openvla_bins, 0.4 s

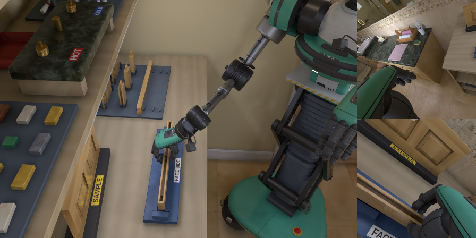R -45 139 1159, -1 71 70, -100 -6 4, 15, tips 15 30 124, 24 60 126, 6 60 125, -9 38 59, -21 39 54. L 351 43 745, 1 73 69, 70 -49 51, 96, tips 15 12 123, 21 -106 124, 4 -106 125, -13 -107 122, -28 -104 102. Base. Camera 1836, 0 -73 -69

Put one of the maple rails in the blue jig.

127 133 132 132 128 128 0 128 128 128 128 128 128 128 128 128 128 128 128 128 128 128 128 128 128 128 128 128 255 128 128 128 128 128 128 128 128 128 128 128 128 128 128 128 128 128 128
